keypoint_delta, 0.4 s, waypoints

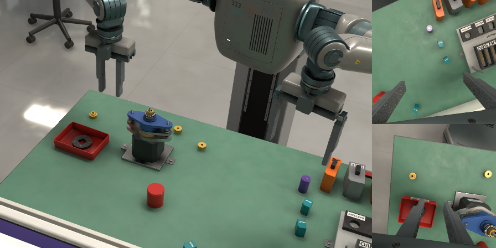R -146 890 1273, 0 100 0, 94 0 -35, 42. L 319 786 945, -1 100 0, 83 0 -56, 128. Camera 1051, 5 62 79, 100 -8 0

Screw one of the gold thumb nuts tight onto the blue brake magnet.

R445561561535500536464500464 L499499501500500500500501500
